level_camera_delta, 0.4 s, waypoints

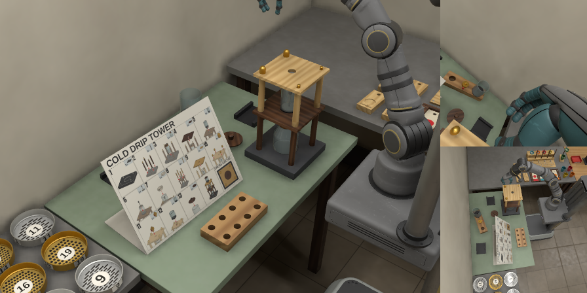R 142 705 1484, 10 99 -5, -68 11 72, 32, tips 12 17 104, 20 62 105, 5 61 105. Base. Camera 1237, 0 63 77, 100 1 0

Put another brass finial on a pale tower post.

R596489587520464506501t500499500i500500500m500500500 B500500500
